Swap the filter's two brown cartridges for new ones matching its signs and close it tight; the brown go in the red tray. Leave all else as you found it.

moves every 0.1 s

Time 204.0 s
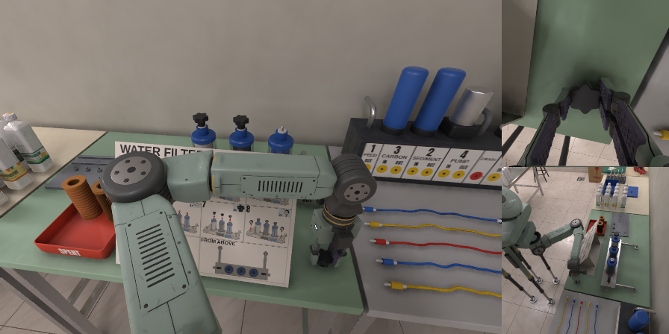C537 R543629331500600500599500516037e453566323

hold
R500499500
R500487500500500500490
R500471500
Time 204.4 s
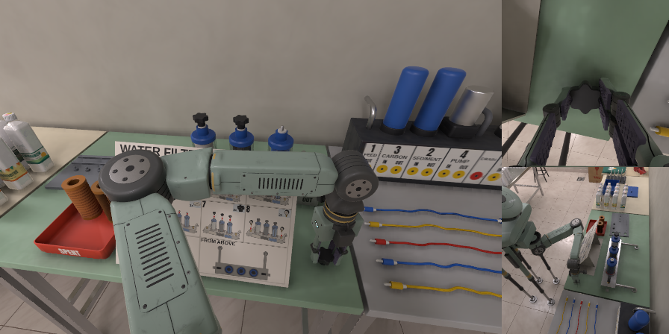C537 R543625331500600500599500516037e453565323

R500457500e502484497
R500451500e502481496
R500448500
R500445500
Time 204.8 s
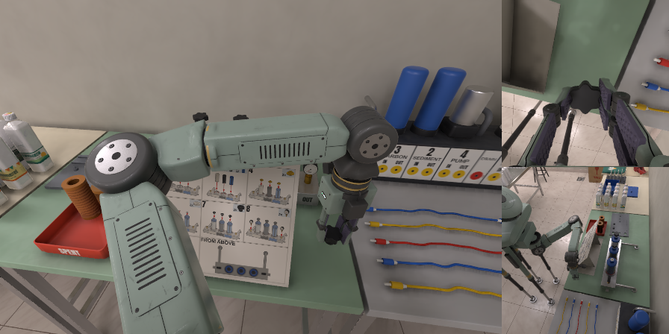C537 R543603331500600500599500516037e454556321

R499447502499499500500
R499447505499496500500
R497448510500490500500
R495451516500485501500e507476492
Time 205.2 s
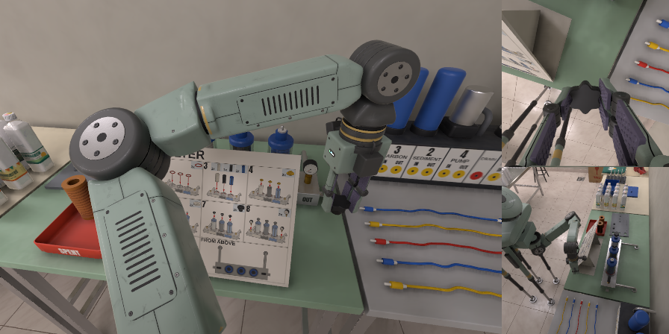C537 R542580334501600500597499526037e456545317

R491454525500478500500
R489461531500472500500
R486466539500464500500
R485474543500460501500e510480493
